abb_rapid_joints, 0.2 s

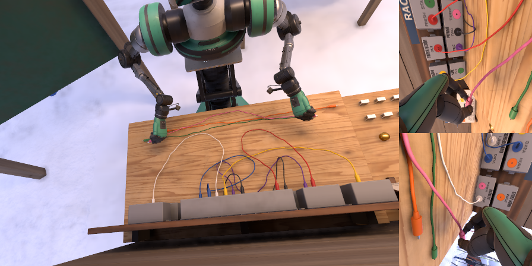R joints -26 46 -8 136 -24 -70 4, 369 -359 68, 23 -79 -57, 94 34 -9, 2, tips 15 34 124, 16 58 126, 6 45 64, -10 43 57, -22 42 52. L joints -26 33 7 140 -13 -69 -11, 378 392 113, 19 76 -62, -96 27 3, 2, tips 15 -34 124, 16 -58 125, 7 -45 64, -11 -43 57, -22 -42 52. Torso joints 290. Base. Camera 750 26 1021, -37 -14 -92, 8 98 -18
T_ROB_R: MoveAbsJ [-25.6,45.8,-8.4,135.9,-23.9,-70.0,3.9], vmax, fine, tool0;
T_ROB_R: g_MoveTo 2.0;
T_ROB_R: Set_thumb [15.1,34.3,124.5];
T_ROB_R: Set_index [15.8,57.9,125.8];
T_ROB_R: Set_middle [6.3,44.7,63.5];
T_ROB_R: Set_ring [-9.7,42.8,56.6];
T_ROB_R: Set_little [-21.8,41.9,51.6];
T_ROB_L: MoveAbsJ [-25.6,33.4,7.0,139.5,-13.1,-68.5,-10.7], vmax, fine, tool0;
T_ROB_L: g_MoveTo 2.3;
T_ROB_L: Set_thumb [14.8,-34.5,124.1];
T_ROB_L: Set_index [15.7,-58.4,125.3];
T_ROB_L: Set_middle [6.8,-45.1,63.6];
T_ROB_L: Set_ring [-10.5,-42.8,56.8];
T_ROB_L: Set_little [-22.1,-41.9,51.6];
Set_torso [290.3];
Set_base [0.0,0.0,0.0];

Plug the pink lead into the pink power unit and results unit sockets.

T_ROB_R: MoveAbsJ [-21.3,49.5,-10.2,133.9,-18.0,-65.0,-1.3], vmax, fine, tool0;
T_ROB_R: g_MoveTo 0.0;
T_ROB_R: Set_thumb [17.1,51.3,118.5];
T_ROB_R: Set_index [18.8,41.9,119.8];
T_ROB_R: Set_middle [6.3,44.7,62.6];
T_ROB_R: Set_ring [-10.7,42.8,55.6];
T_ROB_R: Set_little [-21.8,41.7,50.5];
T_ROB_L: MoveAbsJ [-18.4,37.3,1.8,139.4,-6.6,-69.5,-15.9], vmax, fine, tool0;
T_ROB_L: g_MoveTo 0.0;
T_ROB_L: Set_thumb [15.8,-47.5,120.1];
T_ROB_L: Set_index [17.8,-44.4,120.3];
T_ROB_L: Set_middle [6.8,-45.1,62.6];
T_ROB_L: Set_ring [-10.5,-42.8,55.9];
T_ROB_L: Set_little [-21.2,-41.9,50.8];
Set_base [0.1,0.0,0.0];
